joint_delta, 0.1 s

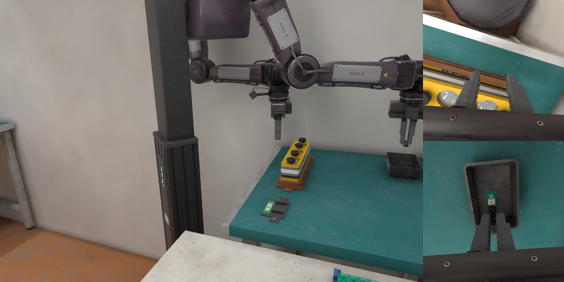R joints 19 8 22 69 -29 -89 -37, 521 -386 112, 0 0 -100, 67 -74 0, 8. L joints -1 -4 -53 90 -51 -94 -112, 233 -114 111, 0 0 -100, 59 81 0, 36. Torso joints 902. Base. Camera -402 -1006 446, 37 88 -31, 91 -41 -5

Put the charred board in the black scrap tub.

R501504495488503511500497 B500500500
